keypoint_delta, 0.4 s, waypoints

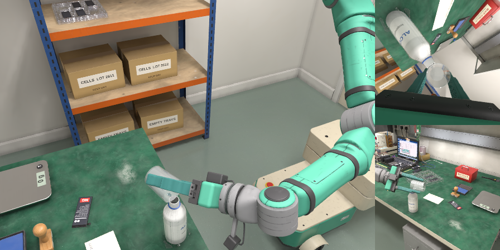R -64 552 478, -84 25 48, -49 -71 -50, 58. Camera 1489, 0 63 78, 100 0 0

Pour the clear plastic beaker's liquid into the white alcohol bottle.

R503505497494483502503489502
